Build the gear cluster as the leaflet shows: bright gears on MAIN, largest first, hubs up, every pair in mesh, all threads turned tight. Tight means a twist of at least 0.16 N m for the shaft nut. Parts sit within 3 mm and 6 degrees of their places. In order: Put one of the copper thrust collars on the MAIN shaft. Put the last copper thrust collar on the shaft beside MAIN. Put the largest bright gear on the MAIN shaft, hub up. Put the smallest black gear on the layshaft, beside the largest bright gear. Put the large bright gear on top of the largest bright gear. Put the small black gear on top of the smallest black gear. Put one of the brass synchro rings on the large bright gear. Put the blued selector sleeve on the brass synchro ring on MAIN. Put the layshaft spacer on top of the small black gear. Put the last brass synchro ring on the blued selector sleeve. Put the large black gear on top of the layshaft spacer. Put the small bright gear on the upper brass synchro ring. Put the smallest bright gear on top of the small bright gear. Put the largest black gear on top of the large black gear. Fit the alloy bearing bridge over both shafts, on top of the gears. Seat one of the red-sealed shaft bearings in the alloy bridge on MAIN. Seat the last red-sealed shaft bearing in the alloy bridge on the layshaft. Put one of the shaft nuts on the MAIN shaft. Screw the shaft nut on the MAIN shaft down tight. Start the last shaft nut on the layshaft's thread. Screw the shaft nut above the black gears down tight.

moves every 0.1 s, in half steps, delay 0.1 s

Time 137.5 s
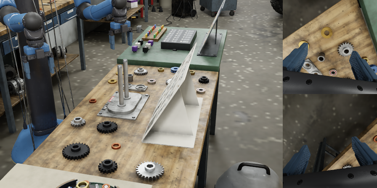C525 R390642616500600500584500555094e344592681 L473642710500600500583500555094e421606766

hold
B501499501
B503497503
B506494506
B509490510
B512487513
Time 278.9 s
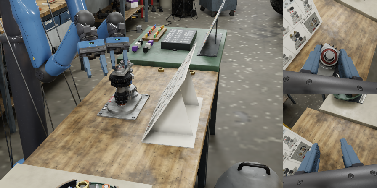C525 R461618553525568431406500467048e398637615 L477629602510565424401500487040e430633701

hold
hold
L501498502
L498486515
L498472536502498499494
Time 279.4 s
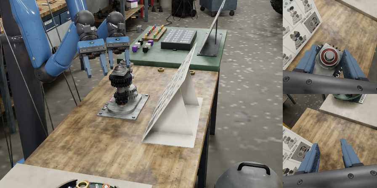C525 R461618553525568431406500467048e398637615 L477629603510565425401500487055e430633701

L508462564506492500500
L524462585511486503500
L548480596514482504500
L570500599516482504500
L584520597516482504500
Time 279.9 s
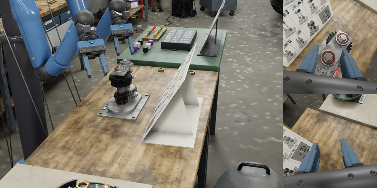C525 R461618553525568431406500467048e398637615 L487622626517572433403500475049e433633705

L590532591514482504500
L591542584514484504500
L592546582513486502500
L591550580511484503500
L589552581512484505500
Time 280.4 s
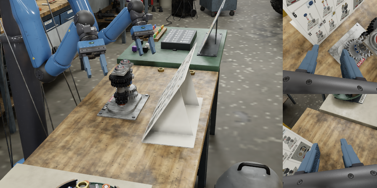C525 R461618553525568431406500467048e398637615 L509632647523580444407500462049e439633710

L587552579512486505500
L587554579511486503500
L587554579511484503500
L584554582512484505500
L582554585510484506500
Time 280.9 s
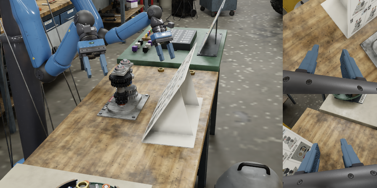C525 R461618553525568431406500467048e398637615 L533646669526586456414500450049e447630715

L582554585510484507500
L580552585512482507500
L578550586512482507500
L574546583510484506500
L568538576510484506500
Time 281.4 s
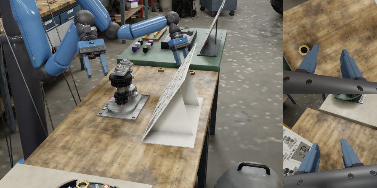C525 R461618553525568431406500467048e398637615 L555661692525592469422499437049e461623720

L551526556508488506500
L534516538505492503500
L516508518
L505500505502498499500
hold
